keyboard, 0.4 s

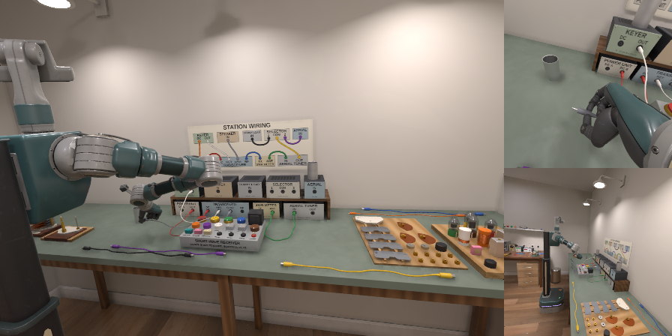R -530 451 1044, -43 89 13, 32 2 95, 0, tips 18 36 106, 19 56 108, 6 44 62, -10 42 56, -22 41 51. Base. Camera 529, -1 21 98, 100 6 0

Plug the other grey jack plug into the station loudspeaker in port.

> d28 r86 w6 k3 e14 j1 thumb 2 10 -8 index 2 -8 -8 middle 0 1 0 ring 0 1 0
